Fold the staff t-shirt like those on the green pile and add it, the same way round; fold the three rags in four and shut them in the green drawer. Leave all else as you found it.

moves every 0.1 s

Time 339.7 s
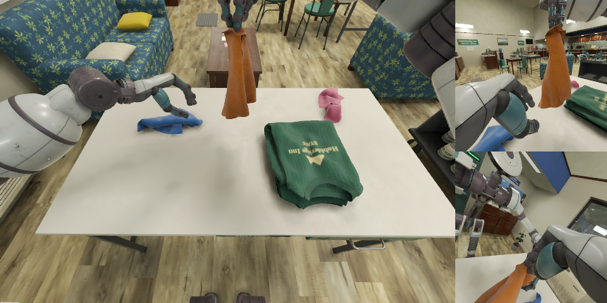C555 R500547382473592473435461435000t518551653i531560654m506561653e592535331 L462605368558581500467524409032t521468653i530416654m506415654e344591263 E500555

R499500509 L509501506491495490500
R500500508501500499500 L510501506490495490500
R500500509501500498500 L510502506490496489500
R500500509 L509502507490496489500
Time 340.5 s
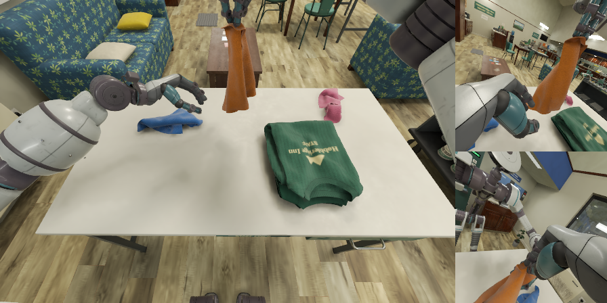C555 R500547390476594475433465434000t518551653i531560654m506562653e585533333 L471605373580558489483504402032t521468653i530416654m506416654e351600266 E500555

R500499504e495495502 L505501503494497494500
R500500503 L504502502496498496500
R500499502
R500500501 L501500501500500499500
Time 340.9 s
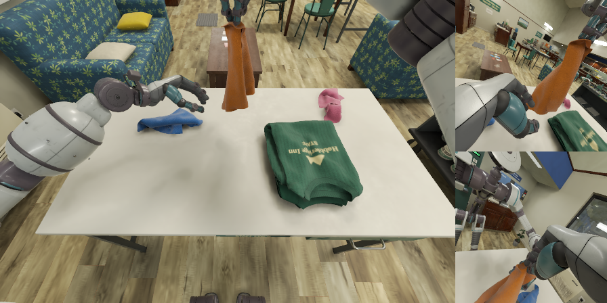C555 R500547391476594476433466434000t518551653i531560654m506562653e583531333 L472605373584553488485500401032t521468653i530416654m506416654e352602267 E500555

L500500500
hold
hold
hold
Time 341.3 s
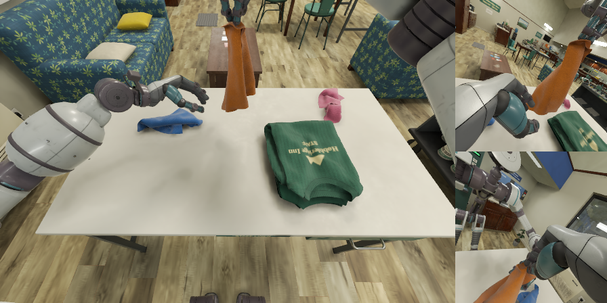C555 R500547391476594476433466434000t518551653i531560654m506562653e583531333 L472605373584553488485500401032t521468653i530416654m506416654e353602267 E500555

hold
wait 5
L500502505t500502500i500497500m500498500
L501504511500502500500t500506500i500494500m500495500
L501506517499503500500i500494500m500494500
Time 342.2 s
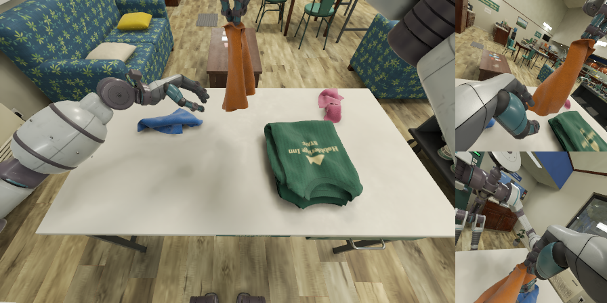C555 R500547391476594476433466434000t518551653i531560654m506562653e583531334 L473606376584553486483500401039t521471653i530412654m506412654e354603268 E500555

L501508521500504500500m500496500
L501509523500505500500
L502509523500505500500
L503509522500505500500
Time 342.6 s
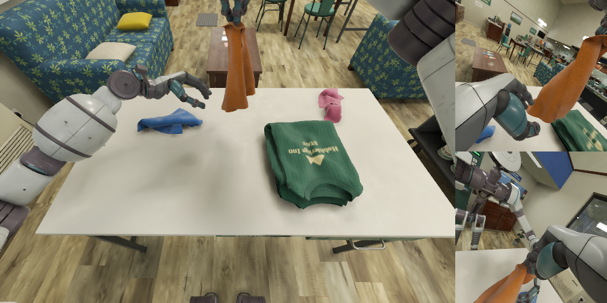C555 R500547391476594476433466434000t518551653i531560654m506562653e583531333 L473610386583553480476500403044t521474653i530410654m506410654e361606276 E500555

L503510522500505500500
L505512521500506500500
L506513520500507500500
L510515514500507501500
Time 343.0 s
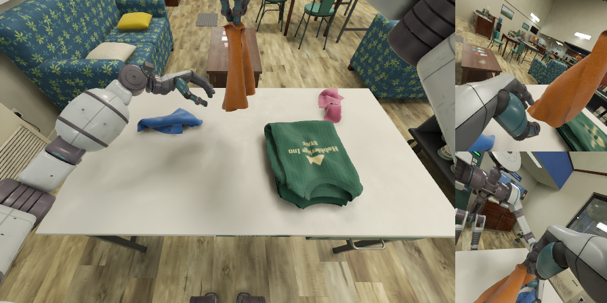C555 R500547391476594476433466434000t518551653i531560654m506562653e583531333 L475615394580552471467500406044t521474653i530410654m506410654e370609284 E500555

L513515508500506501500
L517514503e513503510
L520511501500501500500e511503506
L521508500e510504505
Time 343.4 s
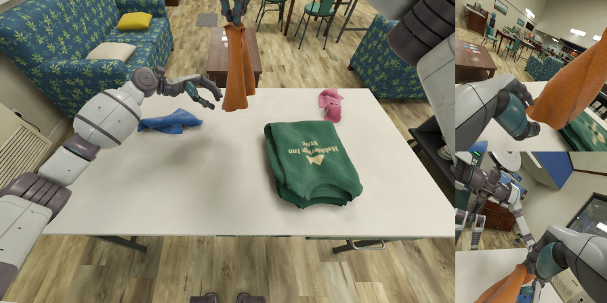C555 R500547391476594476433466434000t518551653i531560654m506562653e583532334 L483621395579552468462499407044t521474653i530410654m506410654e377610289 E500555

L522508499
L520508498
L517505498
L513504497
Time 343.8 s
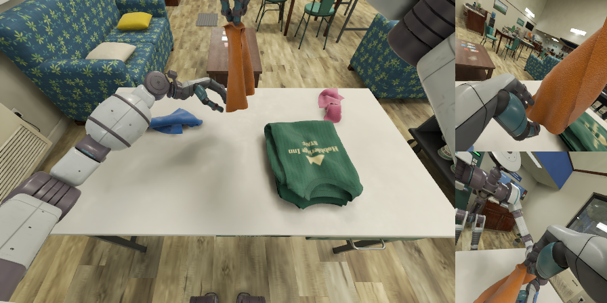C555 R500547391476594476433466434000t518551653i531560654m506562653e583531333 L490623395579553468462499407044t521474653i530410654m506410654e381612291 E500555

L509503497
L504501498
hold
hold
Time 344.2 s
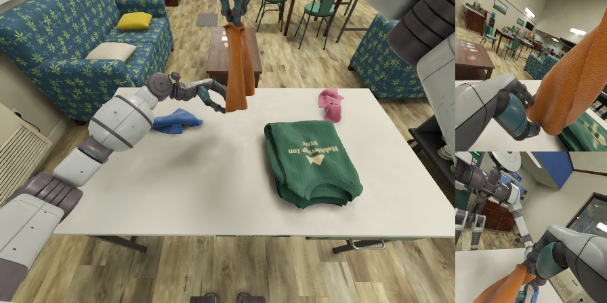C555 R500547391476594476433466434000t518551653i531560654m506562653e583531333 L493624394579553468462499407044t521474653i530410654m506410654e382613291 E500555

hold
hold
hold
hold
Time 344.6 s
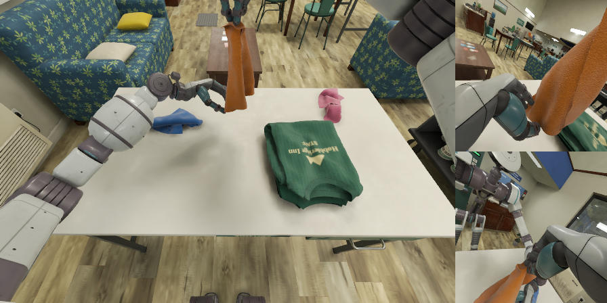C555 R500547391476594476433466434000t518551653i531560654m506562653e583531333 L493624394579553468462499407044t521474653i530410654m506410654e381613291 E500555

hold
hold
hold
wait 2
L502499501t500496500i500502500m500503500
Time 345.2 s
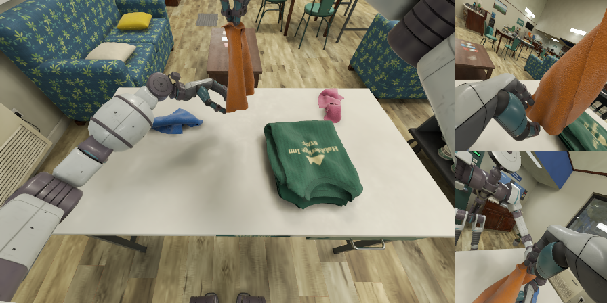C555 R500547391476594476433466434000t518551653i531560654m506562653e583531333 L493624394579553468462499407044t521474653i530410654m506410654e381613291 E500555

L504498501t500494500i500504500m500505500
L504498500i500504500
L504498500t500495500i500504500m500505500
L504498501t500496500i500504500m500505500
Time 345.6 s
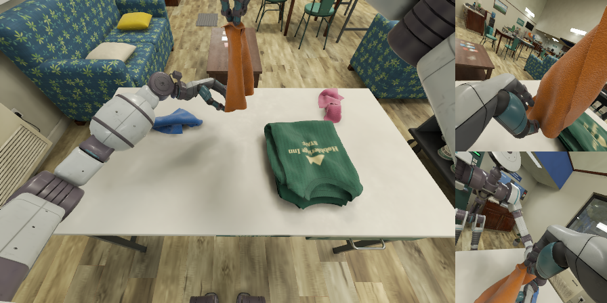C555 R500547391476594476433466434000t518551653i531560654m506562653e583531333 L494623394579553468462499407033t521468653i530414654m506415654e382613291 E500555

L504497501t500496500i500504500m500505500
L504497500t500496500i500504500m500505500
L504498500t500496500i500504500m500505500
L503499500t500496500i500504500m500505500
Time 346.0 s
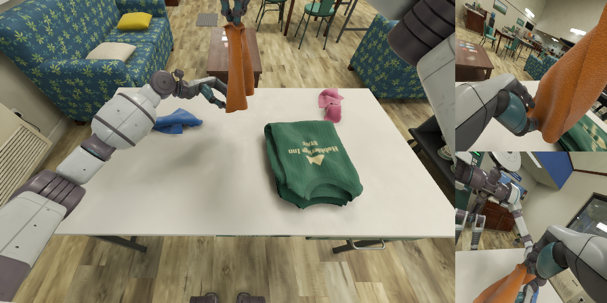C555 R500547391476594476433466434000t518551653i531560654m506562653e583531333 L496622394579553468462499407023t522463653i530419654m506421654e383613292 E500555

Lt500496500i500504500m500505500
Lt500496500i500504500m500505500
Lt500496500i500504500m500505500
Lt500496500i500504500m500505500
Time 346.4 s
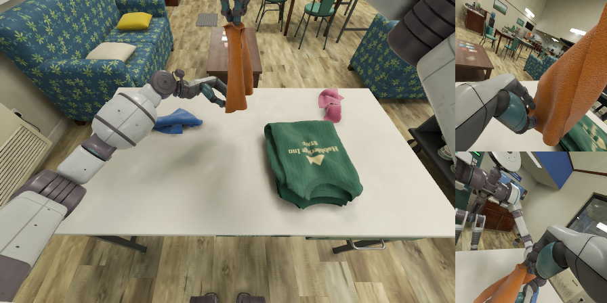C555 R500547391476594476433466434000t518551653i531560654m506562653e583531333 L496622394579553468462499407013t522459653i530424654m506427655e383613292 E500555

Lt499496500i500504500m500505500
Lt499496500i500505500m500505500
Lt500496500i500505500m500505500
Lt500495500i500505500m500505500
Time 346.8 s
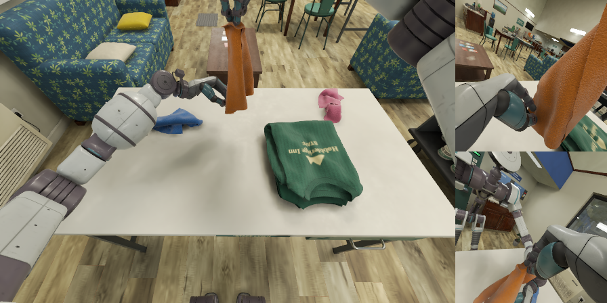C555 R500547391476594476433466434000t518551653i531560654m506562653e583531333 L496622394579553468462499407003t521454653i530429655m506433655e383613292 E500555

Lt500495500i500505500m500505500
Lt500495500i500505500m500505500
Lt500495500i500505500
Lt500494500i500506500
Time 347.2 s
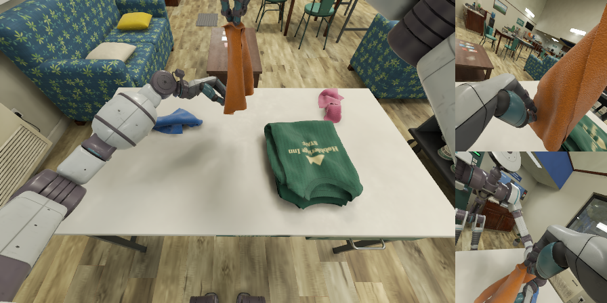C555 R500547391476594476433466434000t518551653i531560654m506562653e583531333 L496622394579553468462499407000t521450654i530434655m506439655e383613292 E500555

Lt500496499i500503499m500502499
Lt501489496i500508497m500504498
Lt502481493i499512495m501506497
Lt502478492i499512495m501506497
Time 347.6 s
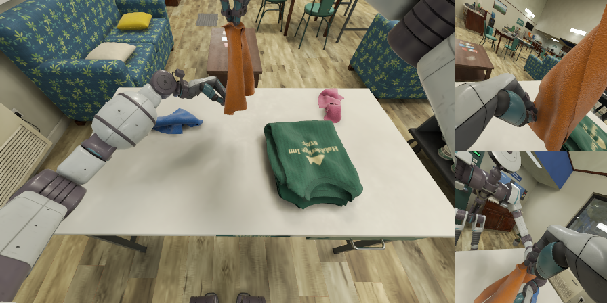C555 R500547391476594476433466434000t518551653i531560654m506562653e583531333 L496622394579553468462499407000t520450654i530438654m506440654e383613292 E500555

hold
L498499500i500510496
L494498500
L488496500
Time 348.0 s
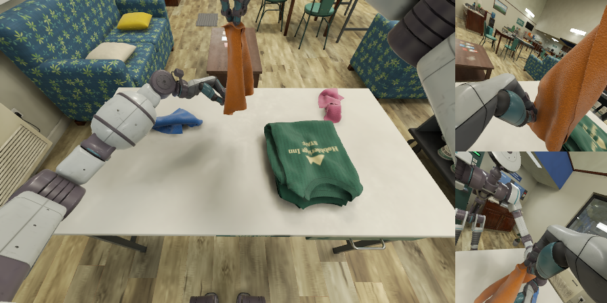C555 R500547391476594476433466434000t518551653i531560654m506562653e583531333 L495622394579553468463499407000t520450654i530439654m506441654e383613292 E500555

L483494500
L479493501
L478493501
L479493501
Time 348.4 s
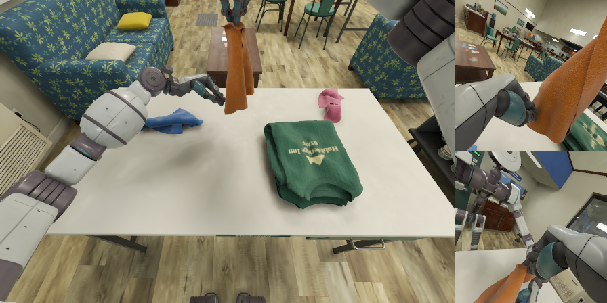C555 R500547391476594476433466434000t518551653i531560654m506562653e583531333 L487619395579553468463499407000t520450654i530439654m506441654e379611290 E500555

L481493500
L484495500e490493497
L488496500
L492497501t501498499i500497500m500495500
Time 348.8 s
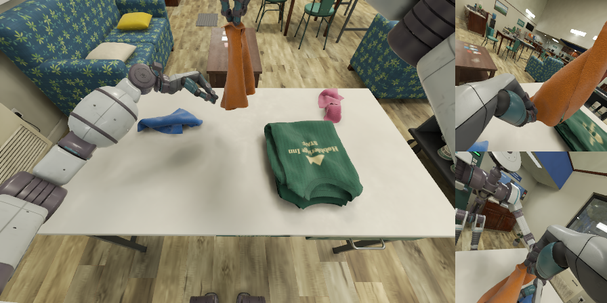C555 R500547391476594476433466434000t518551653i531560654m506562653e583531333 L480617395579553468463500407000t520450654i530439654m506441654e375609289 E500555

L496499500t501499499i500496500m499494500
Li501496501
Lt501498499
Li501496500
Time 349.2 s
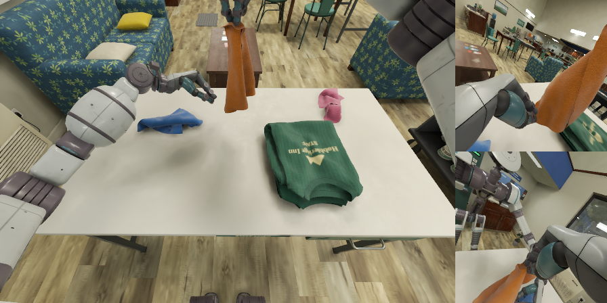C555 R500547391476594476433466434000t518551653i531560654m506562653e583531333 L479616395579553468463499407000t520452654i530438654m505435654e374608289 E500555

Lt501496499i500497500m500501500
Li500497500
Li500497500
Li500497500
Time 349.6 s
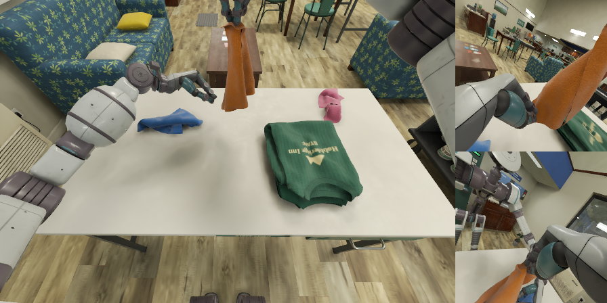C555 R500547391476594476433466434000t518551653i531560654m506562653e583531333 L479616395579553468462499407000t520452654i530438654m505436654e374608289 E500555

R500502500 L499500500501500501500t501498499i501493502m500499500
R500507499501502499500 L495498499502500504500t500503500i501490501m500494501
R500514498501504498500 L489495499503499508500t500513499i501484501m500487500
R500521495502505498500 L485493499505499512500t500517500i500482500
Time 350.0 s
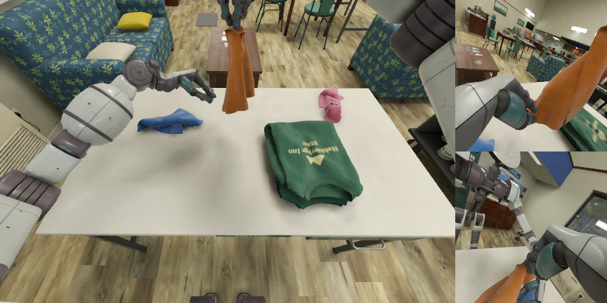C555 R500550390477595477431467435000t518551653i531561654m506562653e585533333 L476616395576558470463500407004t520455653i531431656m505431655e372606289 E500555

R500526493502506498500 L483493498506499514500i499484501m500487500
R501528492502507498500e525511491 L484494497506499515500t501507500i499492499m500491500
R501528491503508498500 L486496497506499516500t501502500
R501528489503508498500 L488496497506499516500
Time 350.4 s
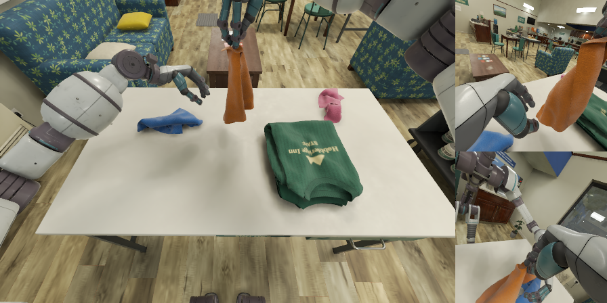C555 R500562387478596483424472442000t518551653i531561654m506562653e595538329 L469614394561575477465500406031t521468653i530416655m505417654e365598289 E500555

R501530486502507498500 L491497496506500515500t501499500i500501500
R501531483501508498500e527513486 L493500496506502513500
R502532479501508498500e530511484 L494502496505503512500
R503530477502508498500e530511483 L495503496504503511500
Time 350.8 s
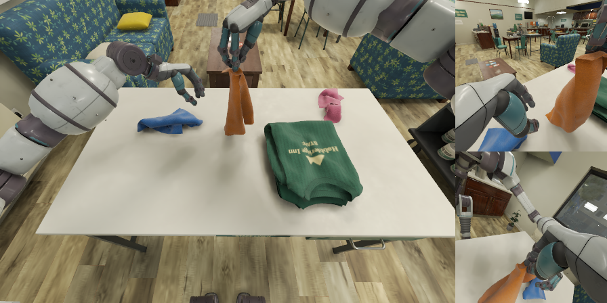C555 R500575381480597488416477450000t518551653i531561654m506562653e606543324 L465614392545588483463501407030t521467653i530417655m505417654e362592290 E500555

R504531475501508498500e529513482 L496505495504503511500
R504528474501507499500e528510481 L497503496505502511500
R504529472501507499500 L498505495505502510500
R503528472501507499500 L499506495504503510500
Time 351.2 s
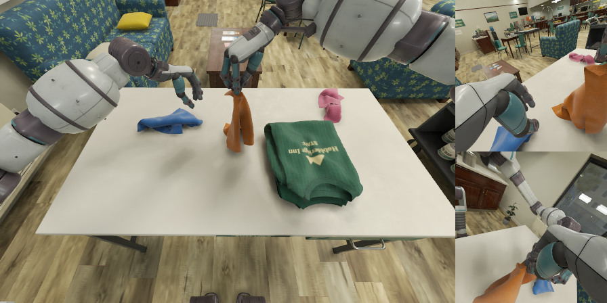C555 R502588370482598492411481460000t518551653i531561655m506562653e618548316 L463617391530595488460501408030t521467653i530417655m505417654e360590290 E500555

R503528473501507499500 L500506495504503510500
R504527474501507499500e521508482 L501505496503502509500
R504528473500507499500e520507482 L501505496503502507500
R503528472500506500500e519507482 L502504497503502505500
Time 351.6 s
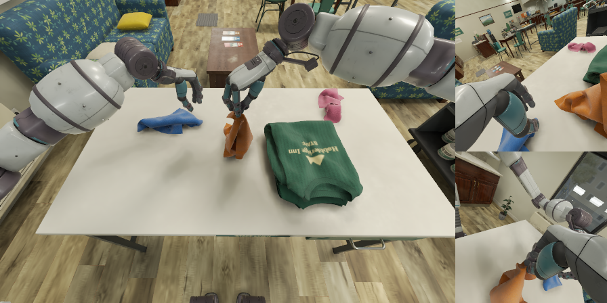C555 R504601359484599495406483469000t518551653i531562655m506562653e627552308 L462619389517598492456501410030t521467653i530417655m505417654e361588292 E500555

R503528472500506501500e518508482 L502506496502502505500
R504527472500506501500 L503505496502502504500
R504527472500506500500 L504505497502502504500
R503527472500506500500 L504505497502502505500
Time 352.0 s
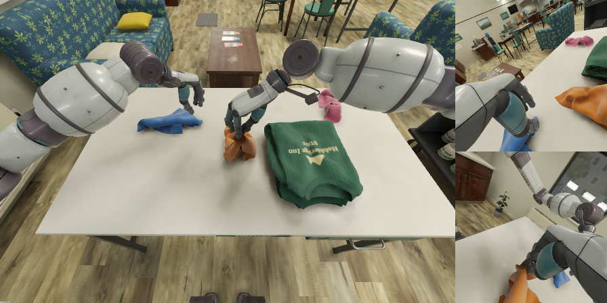C555 R505613347484599497404483478000t519551653i531562655m506561653e635555300 L463621388511599495454501411030t521467653i530417655m505417654e361589292 E500555

R503526471499506500500 L505505497502502505500
R504526471499506501500e514505482 L506505497502502504500
R503525472500505501500 L507504497502502504500
R503522474501505500500 L507504497502502504500
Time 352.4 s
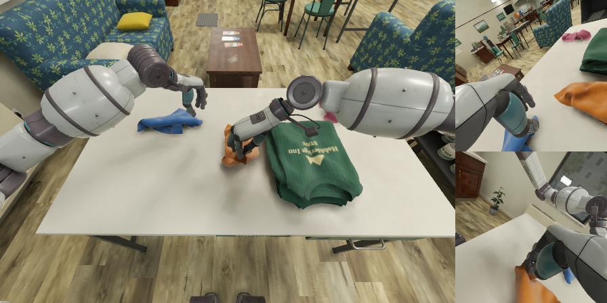C555 R506624335483598498402483486000t519551653i531562655m506561653e641558293 L465623387504600498451500413030t521467653i530417655m505417654e363589293 E500555

R502519477500504500500 L506504497502502503500
R502513484500503500500 L504502498502501502500
R501508489500502500500 L503502499
R501504495 L502501500500500501500
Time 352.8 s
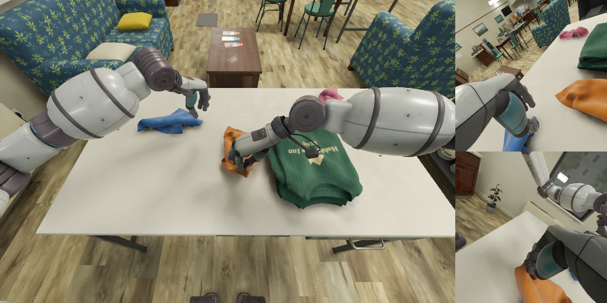C555 R507631327483599499402483491000t519551653i531562655m506561653e643560289 L467625386501600501450501414030t521467653i530417655m505417654e364590294 E500555

hold
R500500500
hold
hold
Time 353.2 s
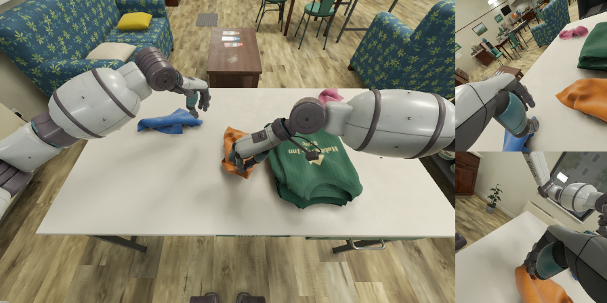C555 R507631327483599499402483491000t519551653i531562655m506561653e644560288 L467625386500600500450500414030t521467653i530417655m505417654e365590295 E500555

L507501499
L515502499
L524505499500499500500e513505511
L529507499
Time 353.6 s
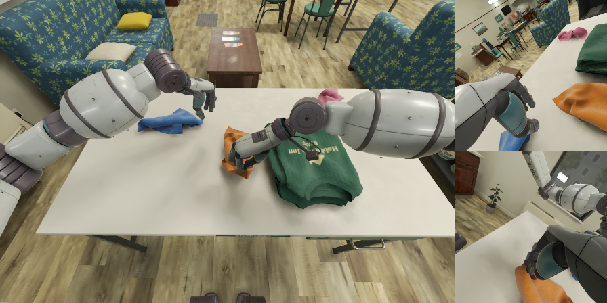C555 R507631327483599499402483491000t519551653i531562655m506561653e644560288 L475626385500600500450500413030t521467653i530417655m505417654e368591297 E500555

L531510498501499500500
L530511498501498499500
L528515498
L527517499501498500500
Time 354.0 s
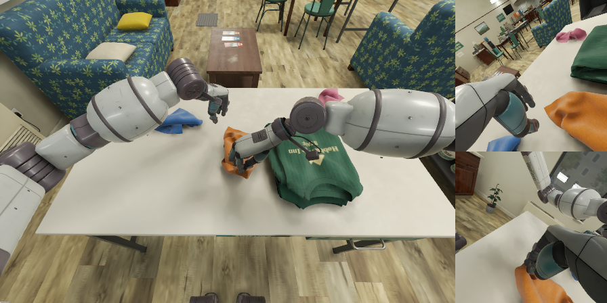C555 R507631327483599499402483491000t519551653i531562655m506561653e644560288 L487631385501600501452501412030t521467653i530417655m505417654e377596301 E500555

L526519499
L524522499501499499500
L521525499501499499500e515512501
L517526499
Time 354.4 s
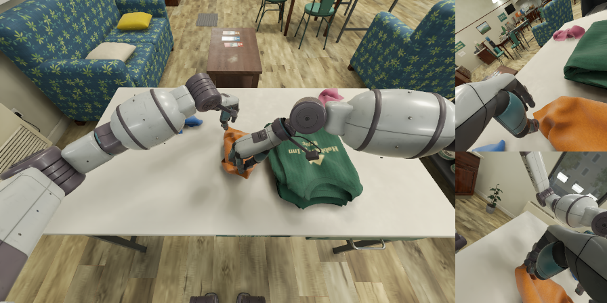C555 R507631327483599499402483491000t519551653i531562655m506561653e644560288 L497641385501600502454502411030t521467653i530417655m505417654e385602303 E500555

L511524500
L505525500
L501518500
L499512500
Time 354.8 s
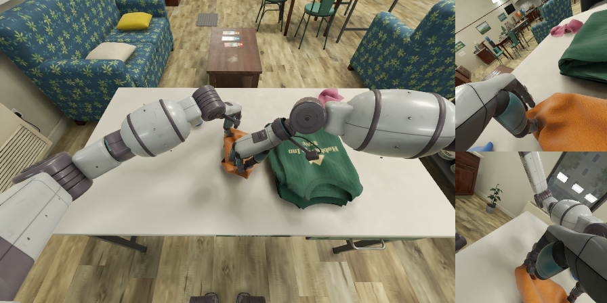C555 R507631327483599499402483491000t519551653i531562655m506561653e644560288 L499650385501600502454502411030t521467653i530417655m505417654e388607302 E500555

L500507500500500500500
hold
hold
hold
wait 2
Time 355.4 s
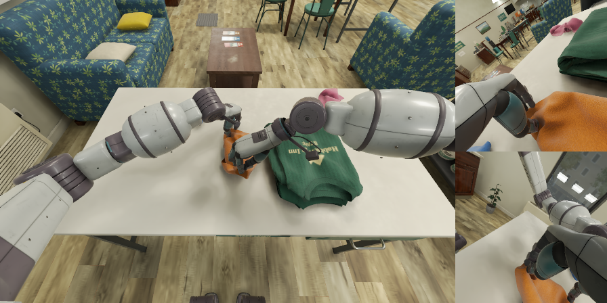C555 R507631327483599499402483491000t519551653i531562655m506561653e644560288 L499652385501600502454502411030t521467653i530417655m505417654e388607301 E500555

L500502500
L500503500
L500504500
L500504500
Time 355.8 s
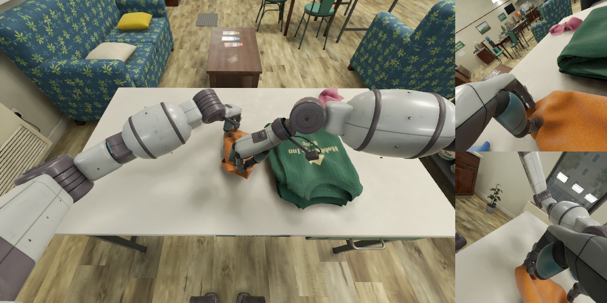C555 R507631327483599499402483491000t519551653i531562655m506561653e644560288 L499653385501600502454502411030t521467653i530417655m505417654e388608301 E500555

L500504500
L500503500
L500504500
hold
Li500502500
L499504500t500497500i500505499m500503500
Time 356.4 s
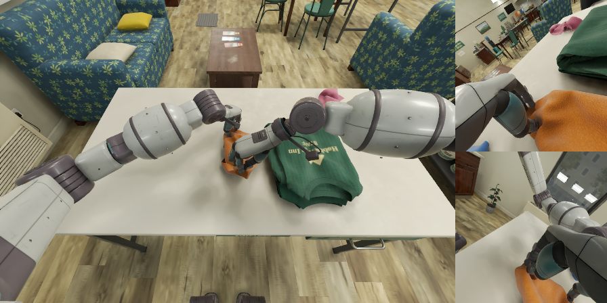C555 R507631327483599499402483491000t519551653i531562655m506561653e644560289 L499653385501600502454502411029t521467653i530418655m505417654e388608301 E500555

L499504499t500496500i500506499m500505500
L498503498t500496500i500506500
L498504498t500496500m500505500
L498503498t500496500i500504500m500505500
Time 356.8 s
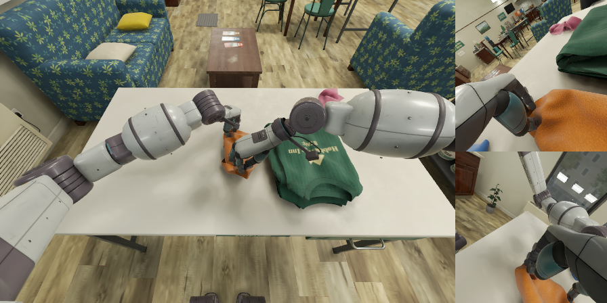C555 R507631327483599499402483491000t519551653i531562655m506561653e644560289 L499653384501600502454502411020t521463653i530424655m505422654e388608300 E500555

L498504498i500505500
L498504498t500496500i500505500m500505500
L498503498t500496500i500505500m500505500
L498504498i500506500m500505500
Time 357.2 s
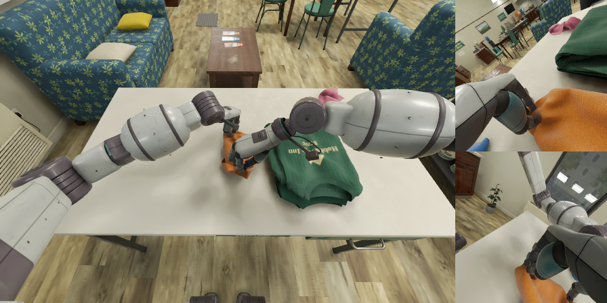C555 R507631327483599499402483491000t519551653i531562655m506561653e644560289 L498653383501600502454502411009t521459653i530430655m505428654e387608300 E500555

L498504498t500496500i500506500m500505500
L498504498t500496500i500506500m500505500
Lt500496500i500506499m500505500
Lt500496500i500505499m500505500
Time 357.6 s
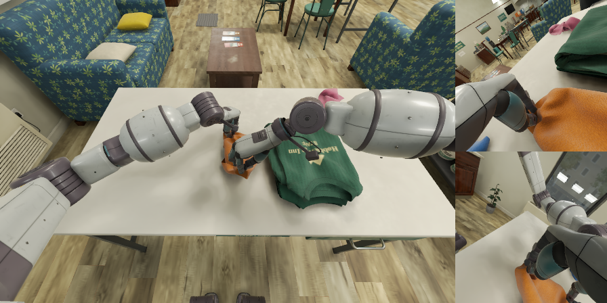C555 R507631327483599499402483491000t519551653i531562655m506561653e644560289 L498653382501600502454503411000t521455653i530436655m505434655e386608299 E500555

Lt500496500m500505500
Lt500496499m501501499
Lt501489497i499509497m501503499
Lt502483495i499514495m501504498
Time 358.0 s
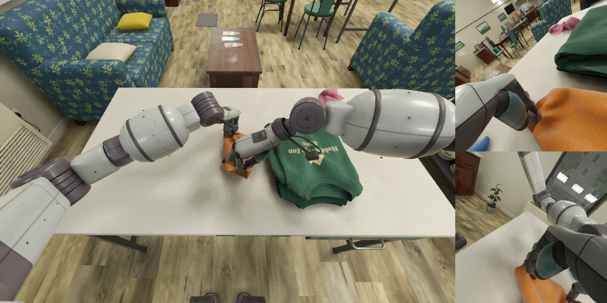C555 R507631327483599499402483491000t519551653i531562655m506561653e644560289 L498653382501600502454502411000t521454653i530436655m506437654e386608299 E500555

Lt502482494i499515494m500505498
hold
Lt502482494
hold
Li497513495m501504498
L500500500
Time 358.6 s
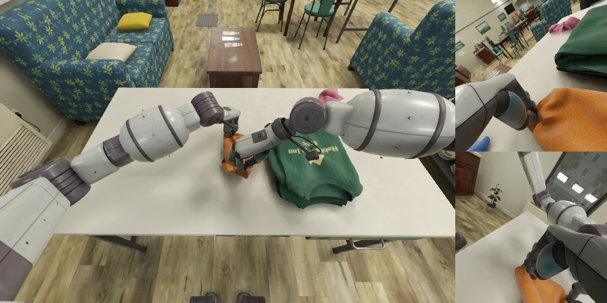C555 R507631327483599499402483491000t519551653i531562655m506561653e644560289 L498653382501600502454502411000t521453653i531437655m506439654e386608299 E500555

L499496500
L498491500
L498484499
L498477498
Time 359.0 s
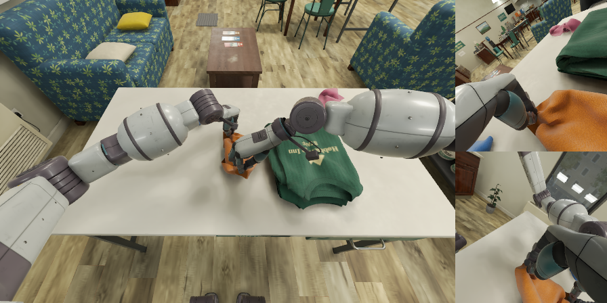C555 R507631327483599499402483491000t519551653i531562655m506561653e644560288 L497651382501600502454502411000t521453653i530437655m506439654e386607299 E500555

L498476499
L499479499
L499485499
L499489500
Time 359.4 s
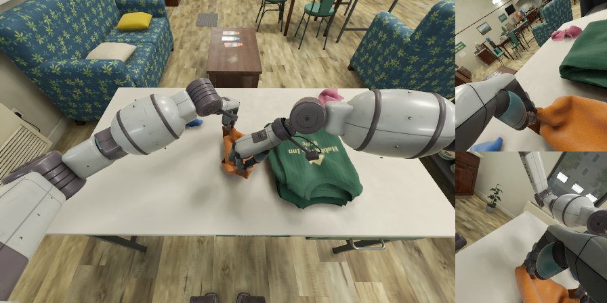C555 R507631327483599499402483491000t519551653i531562655m506561653e644560288 L497641381501600502454503411000t521453653i530437655m506439654e384604301 E500555

L499494500
hold
hold
hold
hold
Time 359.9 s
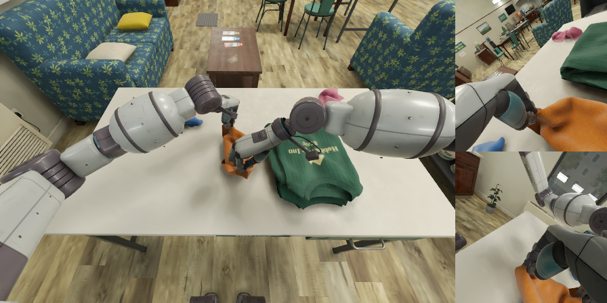C555 R507631327483599499402483491000t519551653i531562655m506561653e644560288 L496639381501600502454502411000t521453653i530437655m506439654e384604301 E500555

R501497501500498501500 L501494505500498500500
R501493502499496502500 L501487511500496500500e506492510
R502488504499494502500 L502479518499495500500
R502484504499492503500 L503475521499493501500
